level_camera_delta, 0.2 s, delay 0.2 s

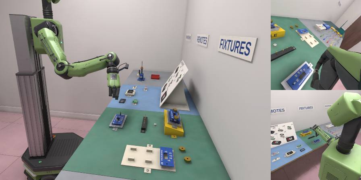R -89 350 891, 0 100 -1, 15 -1 -99, 2, tips 17 33 106, 19 56 107, 6 44 70, -10 42 61. Base. Camera 475, 1 31 95, 100 -4 0

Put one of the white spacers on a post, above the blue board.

R500512500499497500499t500501499i500499499m500500501r500500500 B500500500
